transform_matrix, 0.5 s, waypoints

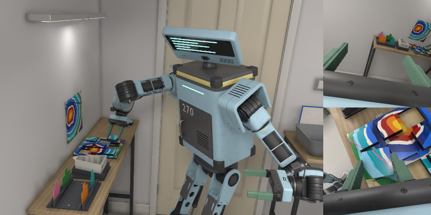R 352 -392 81, 51 42 -75, 64 -77 1, 54. L 230 506 259, 77 -63 -7, -63 -78 5, 110. Base. Camera 919 1077 782, -49 -82 -31, -87 50 5
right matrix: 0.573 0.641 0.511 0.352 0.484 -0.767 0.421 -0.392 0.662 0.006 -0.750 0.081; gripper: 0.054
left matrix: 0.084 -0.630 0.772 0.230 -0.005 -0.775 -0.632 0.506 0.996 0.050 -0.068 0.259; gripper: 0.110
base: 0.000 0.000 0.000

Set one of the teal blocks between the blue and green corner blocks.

right matrix: 0.424 0.824 0.375 0.358 0.620 -0.566 0.543 -0.376 0.660 0.002 -0.751 0.070; gripper: 0.044
left matrix: 0.086 -0.630 0.772 0.230 -0.005 -0.775 -0.632 0.506 0.996 0.051 -0.070 0.258
